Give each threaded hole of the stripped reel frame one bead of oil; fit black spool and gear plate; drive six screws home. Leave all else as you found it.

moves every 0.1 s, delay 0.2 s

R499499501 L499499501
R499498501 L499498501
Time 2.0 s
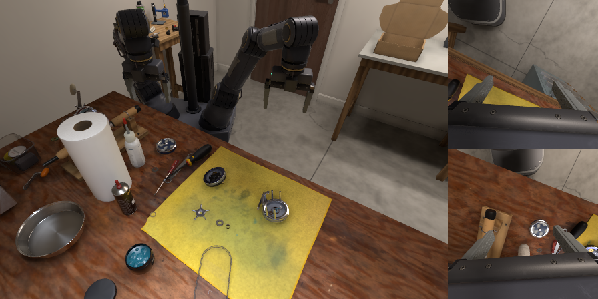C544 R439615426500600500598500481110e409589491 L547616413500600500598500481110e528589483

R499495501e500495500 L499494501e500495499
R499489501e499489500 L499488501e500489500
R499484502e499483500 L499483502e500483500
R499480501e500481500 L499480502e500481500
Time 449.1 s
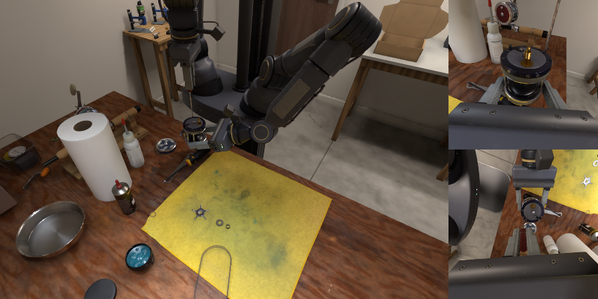C544 R475593408500600500494500400011e474528487 L475635401409534525527501596069e573552400

R499499503500440500500
R498499503500440500500
R498499503500440500500
R498499502500440500500
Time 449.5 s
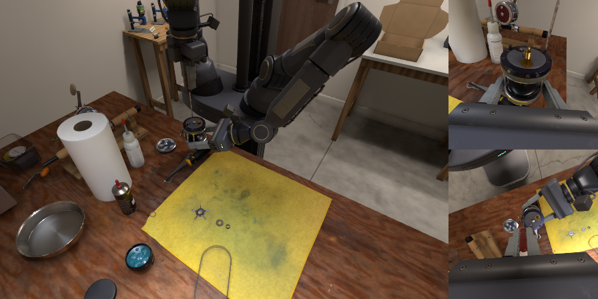C544 R475593409500600500574500433011e468527487 L475635401409534525527501596069e573552400

R498499502500440500500
R498499501500439500500e489502497
R498500501500440500500
R499500500500439500500
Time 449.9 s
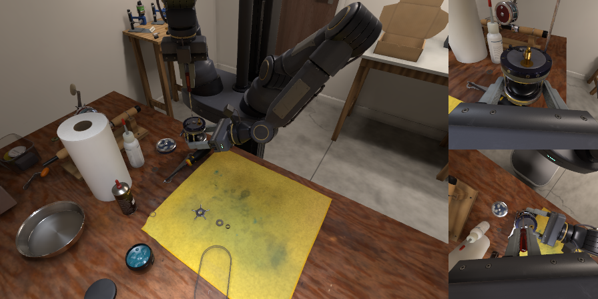C544 R474593409500600500599500516011e460528487 L475635401409534525527501596069e573552400

R499499500500440500500
R499499500500441500500
R499499500499440500500
R500499500499440500500
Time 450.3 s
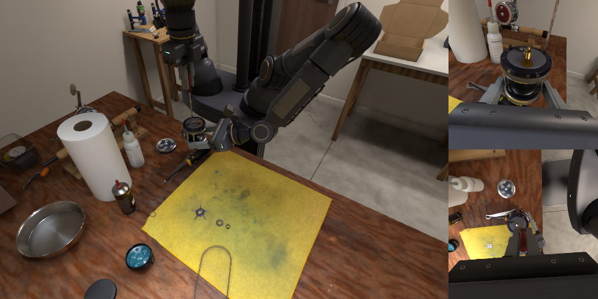C544 R474593409500600500548500588011e455529485 L475635401409534525527501596069e573552400

R500499501500441500500
R500500500500441500500e492503495
R501500500500441500500
R502499501500440500500
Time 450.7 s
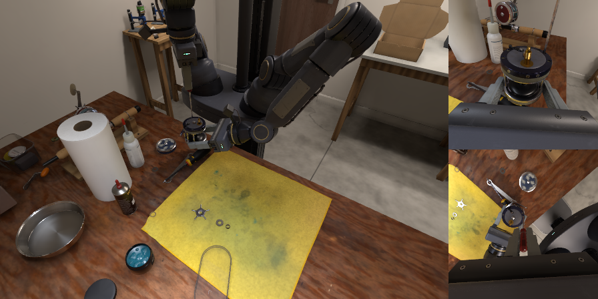C544 R474593408500600500462500593011e450530483 L475635401409534525527501596069e573552400

R501499501500439500500
R501499501499440500500
R501500501499443500500
R501500502500464500500
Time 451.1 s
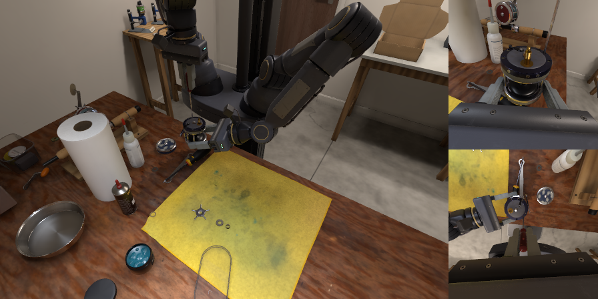C544 R474593408500600500404500528011e446532481 L475635401409534525527501596069e573552400

R500499502
hold
R500499502500500500500
hold
